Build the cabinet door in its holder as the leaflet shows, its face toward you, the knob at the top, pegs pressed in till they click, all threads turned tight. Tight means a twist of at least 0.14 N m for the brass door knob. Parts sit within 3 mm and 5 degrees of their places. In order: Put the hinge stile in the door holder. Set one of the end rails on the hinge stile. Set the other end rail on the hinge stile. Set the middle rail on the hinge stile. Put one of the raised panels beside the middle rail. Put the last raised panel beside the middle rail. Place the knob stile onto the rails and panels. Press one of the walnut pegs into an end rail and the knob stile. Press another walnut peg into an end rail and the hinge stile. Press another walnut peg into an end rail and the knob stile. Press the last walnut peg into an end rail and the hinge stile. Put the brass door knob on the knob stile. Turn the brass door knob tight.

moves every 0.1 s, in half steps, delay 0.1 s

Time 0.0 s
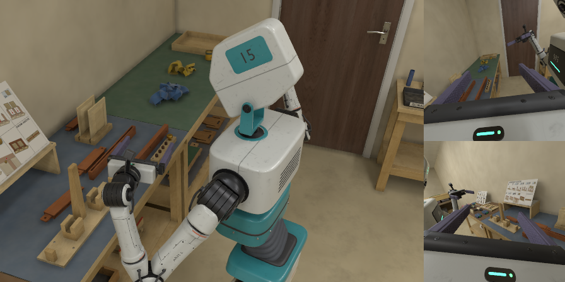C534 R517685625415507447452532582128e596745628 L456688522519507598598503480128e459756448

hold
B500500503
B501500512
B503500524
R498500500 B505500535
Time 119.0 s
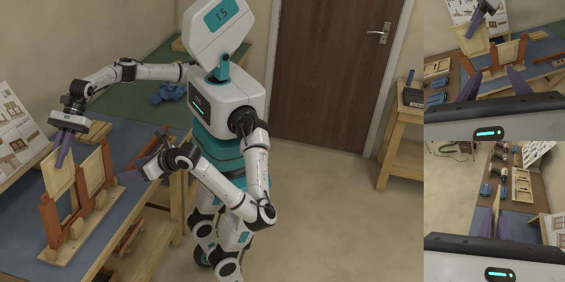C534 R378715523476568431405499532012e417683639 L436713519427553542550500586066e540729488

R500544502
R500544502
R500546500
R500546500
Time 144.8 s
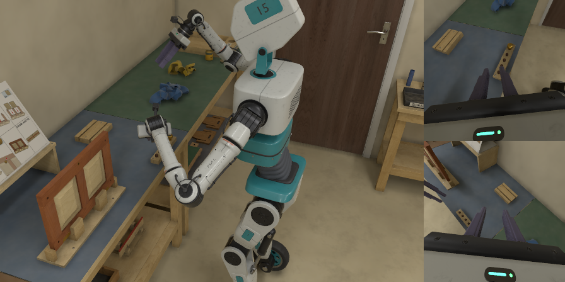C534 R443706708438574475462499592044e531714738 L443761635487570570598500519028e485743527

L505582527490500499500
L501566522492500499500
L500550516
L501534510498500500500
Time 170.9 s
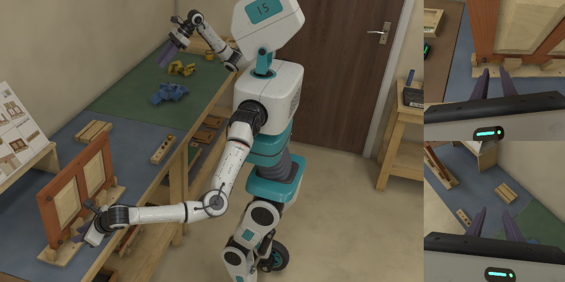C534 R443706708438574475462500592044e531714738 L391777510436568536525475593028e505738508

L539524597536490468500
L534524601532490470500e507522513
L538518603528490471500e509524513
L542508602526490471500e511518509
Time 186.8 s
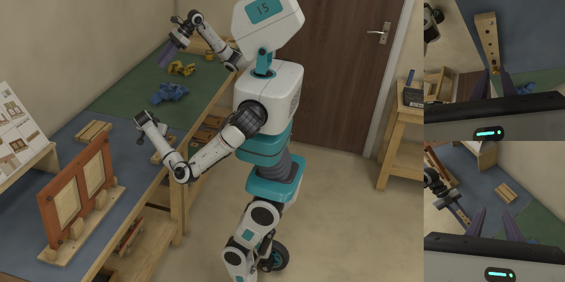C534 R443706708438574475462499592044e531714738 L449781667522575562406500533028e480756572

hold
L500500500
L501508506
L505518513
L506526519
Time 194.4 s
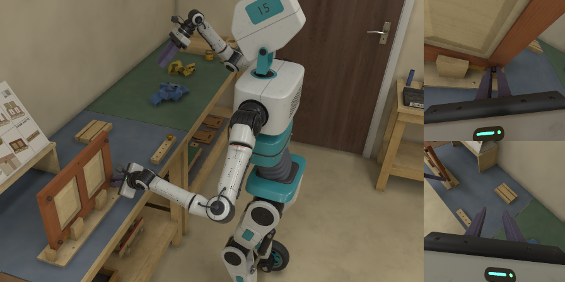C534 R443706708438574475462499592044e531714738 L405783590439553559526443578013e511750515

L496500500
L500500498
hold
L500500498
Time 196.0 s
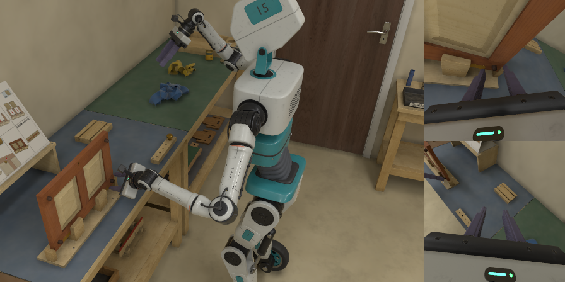C534 R444705711438574475462499592044e533712740 L408781586439553559525442578048e516746510

R523472557e531472528 L550484522514506469500
R526468566e535464530 L551504564515510461500
R528468568e531464526 L541516592512510463500
R527470562e535468524 L536520603508510469500
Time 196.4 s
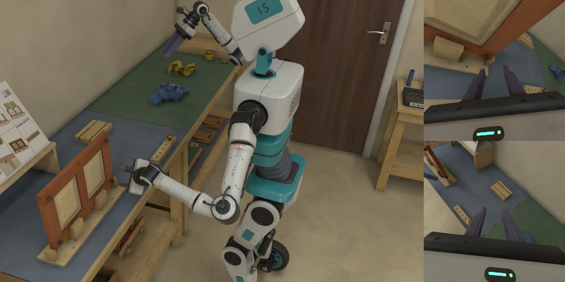C534 R449699722438574475462499592044e538707744 L418778592453558566515432571048e514744509

R524472553e524470517 L536510607505512474500
R519476545e515476510 L538496607505514476500
R514484534 L540488605503516478500
R509490523 L542486604500516480500e446528566
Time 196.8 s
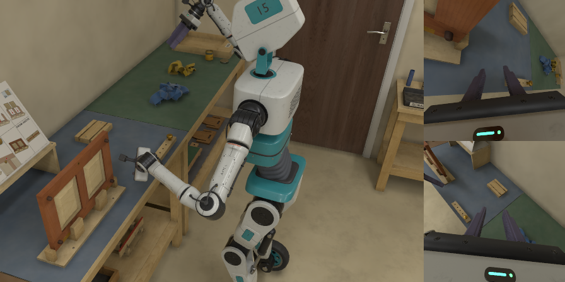C534 R454693734438574475462500592044e544701748 L426780615472563572506426567048e502748518

R505494511 L542484604498514482500
R502498502 L542482604496516483500
L544482602496516483500
L544482600494516485500
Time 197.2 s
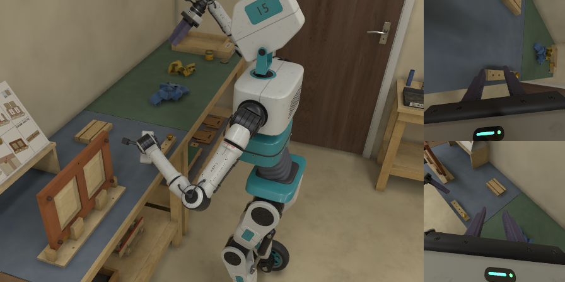C534 R456691737438574475462499592044e544700748 L435777638490567573503427568048e489753534

L547482598491518487500
L549482596489518489500
L549482594485518490500
L549482594483520492500
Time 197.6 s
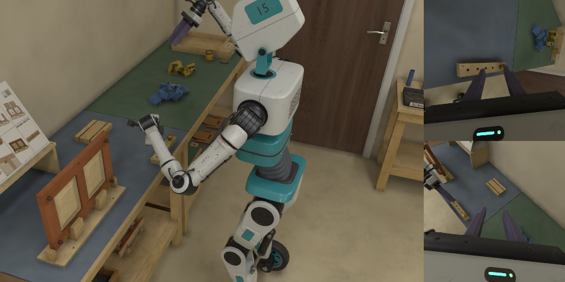C534 R456691738438574475462499592044e544700748 L446773660507572569505431572048e478752554

L549486593476522495500
L550490589472522499500e474450632
L539492575463522504500
L526496553456520511500
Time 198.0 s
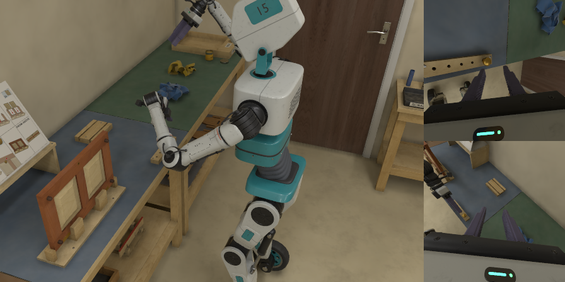C534 R456691738438574475462499592044e544700748 L457770681520583552515445582048e470743581

L500500518453514519500
L479506487457510523500
L474516481463504524500
L481528488471500523500
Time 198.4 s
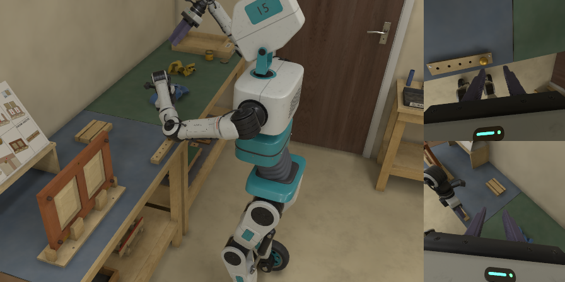C534 R456691738438574475462499592044e544700748 L458771686514597518530478593048e469726604

L489532495480500518500
L492526497486500512500
L494514497
hold
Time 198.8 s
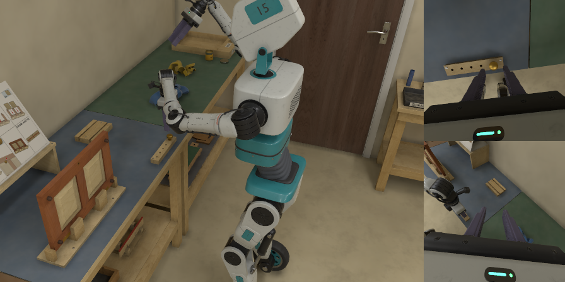C534 R456691738438574475462499592044e544700748 L455777684501600501532499595048e472722611

L500502500500500502500
hold
hold
L502510500
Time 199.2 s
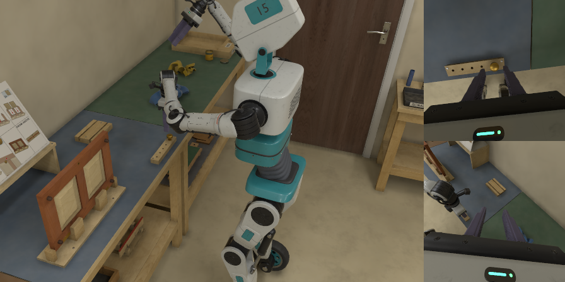C534 R456691738438574475462499592044e544700748 L455777684499600500532500595048e472722612

L502522498
L502534498500498498500
L502540500
L502542500
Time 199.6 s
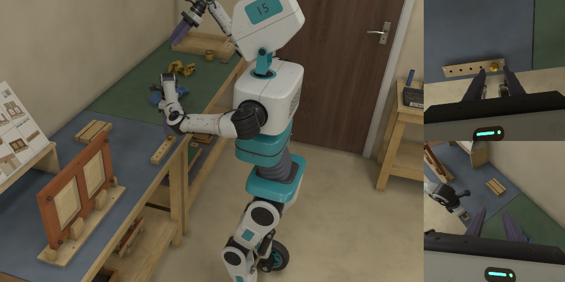C534 R456691738438574475462499592044e544700748 L455782684500600500532500595048e473724611

L500536500
L500526500
L500518500
hold
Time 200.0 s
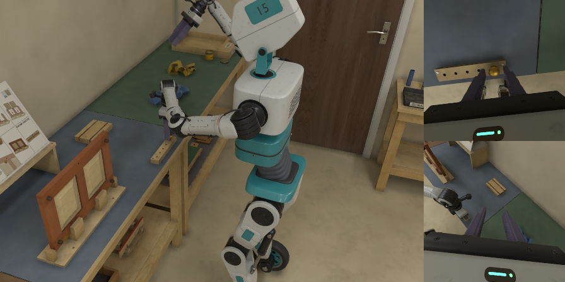C534 R456691738438574475462499592044e544700748 L455790684500600500531500595048e474727611

hold
L500500500
hold
L500500500500500500460
L500500500500500500460
L500500500500500500460
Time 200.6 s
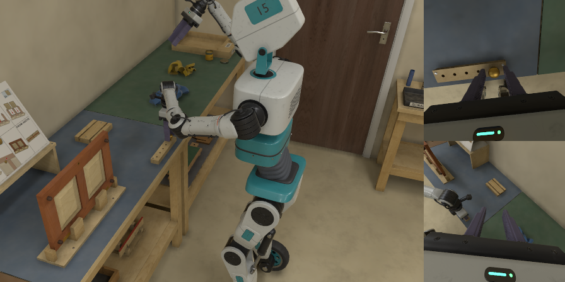C534 R456691738438574475462499592044e544700748 L455791684500600500531500595048e474728611

hold
L500500500500500500471
hold
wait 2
L500484500
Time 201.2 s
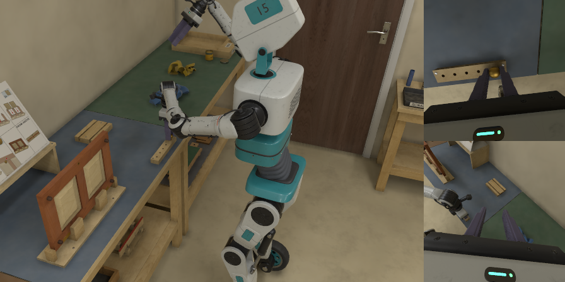C534 R456691738438574475462499592044e544700748 L455791684500600500531500595029e474728611

L502466500502500496500
L507460505512496485500
L517460510519490474500
L526454515526486467500e491520471
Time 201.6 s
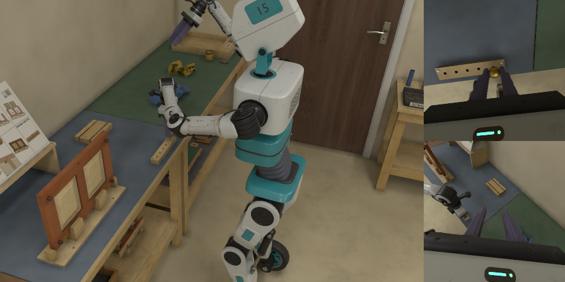C534 R456691738438574475462499592044e544700748 L456785684505600504530494595029e472726609

L538448521531484461500
L545444528533480460500
L548442534533476462500
L548440538531474461500
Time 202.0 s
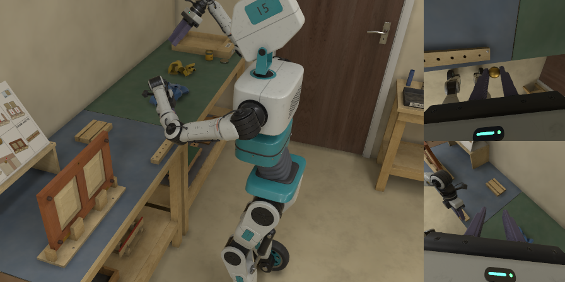C534 R456691738438574475462499592044e544700748 L464774689529591529512467594029e471732602

L545440544531472461500
L539440547531470463500
L529438542530468465500
L506432519530464467500
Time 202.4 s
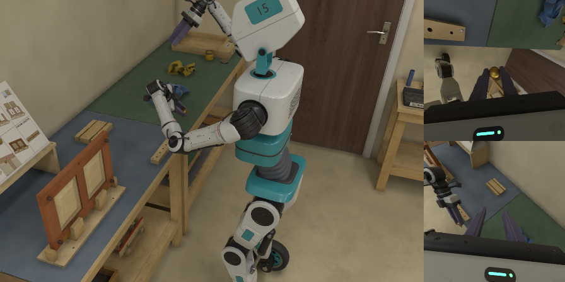C534 R456691738438574475462499592044e544700748 L473760698543570556480447582029e475741598

L481426492528462467500e527550459
L461426469526462469500e528548453
L451430458526462471500
L440436445525460473500
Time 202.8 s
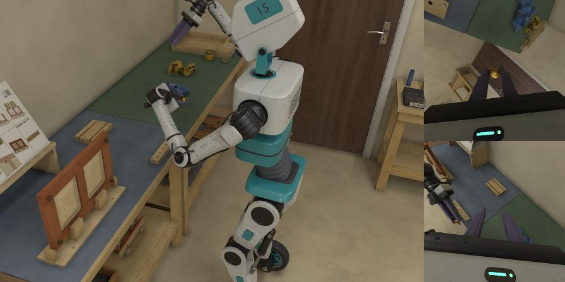C534 R456691737438574475462499592044e544700748 L470744697538545581445441559029e480752589

L433442434523460475500
L433452423521462476500
L433460418519464478500e534530450
L434470414516466482500e536528454
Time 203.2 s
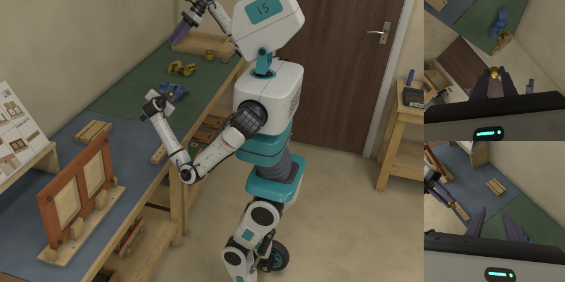C534 R456691738438574475462500592044e544700748 L454731680514522597418448524029e489762573

L436476412514466484500e534522454
L438480408512466485500e534518454
L441484404512468487500e535516458
L443488403512470487500
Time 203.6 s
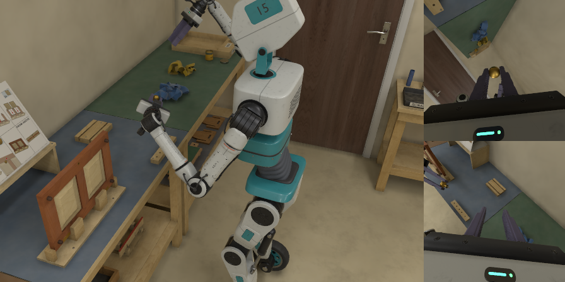C534 R456691738438574475462499592044e545700748 L440725660490512599410457496029e497767563

L445492401511470489500
L450494399509470491500
L452496398509472491500
L454498396509472491500e531506474
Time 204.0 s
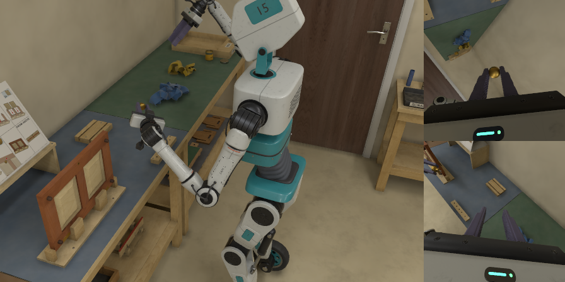C534 R456691738438574475462499592044e545700748 L430724640471506595410465475029e503769555

L456498396507472491500e531506478
L460500395507474493500e529504477
L462502393507474493500e529504477
L465504391507474493500e527502479
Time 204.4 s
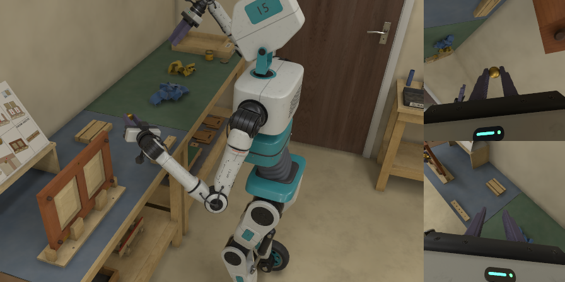C534 R456691738438574475462500592044e545700748 L420723617452503588415473454029e509770549

L467504389507474495500e524502481
L469504390507474495500e524502485
L471504390507474495500
L473506388506474497500
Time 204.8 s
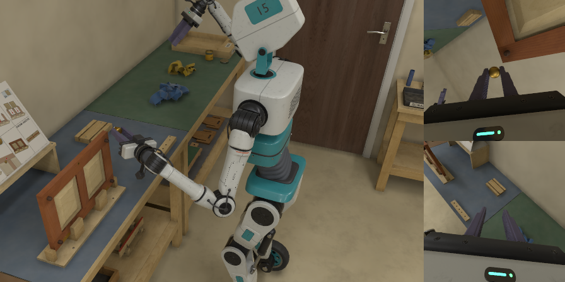C534 R456691738438574475462499592044e545700748 L413724592436501577425480437029e515770545

L475506386506474497500
L475508386506472497500
L477506388508472497500
L483500389511468495500
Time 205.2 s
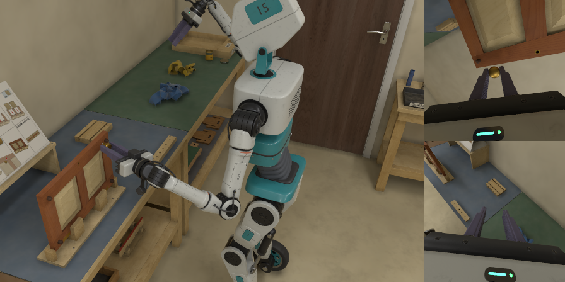C534 R456691738438574475462499592044e545700748 L407725567422500562439485423029e519770541

L486496398513464495500e511506511
L476510433513466493500
L461524469513472493500
L461522493511482495500
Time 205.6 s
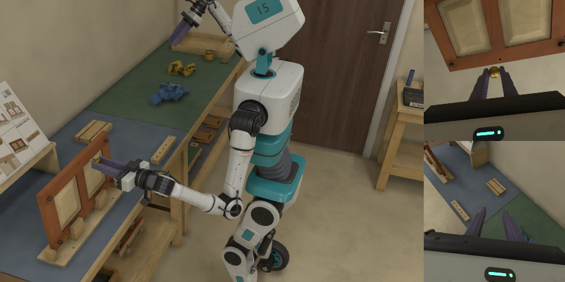C534 R456691737438574475462499592044e545700748 L402727545408499539461496408029e520771545

L469514504506490497500
L483506504
hold
hold
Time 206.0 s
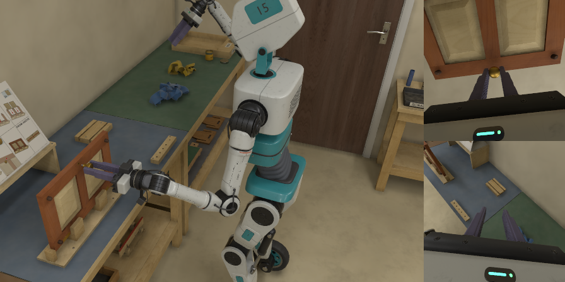C534 R456691738438574475462499592044e545700748 L396730545405500532468501405029e518772548

L500498502
L498496502
L494496501
L492496503
L492496503
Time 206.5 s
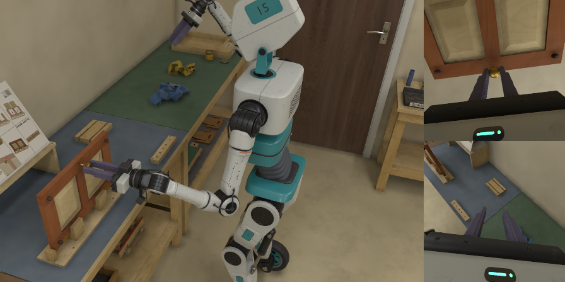C534 R456691738438574475462499592044e545700748 L396729545405500532468501405029e517771548

L492496503500500498500
L492498503
L492498503
L492500503
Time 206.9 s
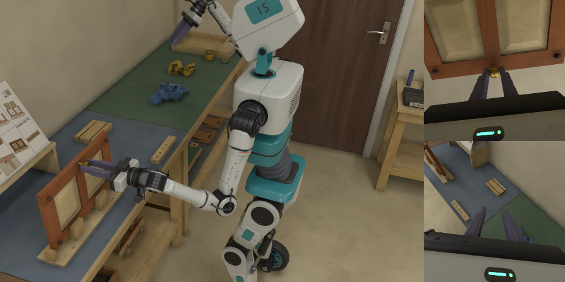C534 R456691738438574475462499592044e545700748 L394729546405500532468501405029e515771548

L492500503
L494500503
L496498502
hold
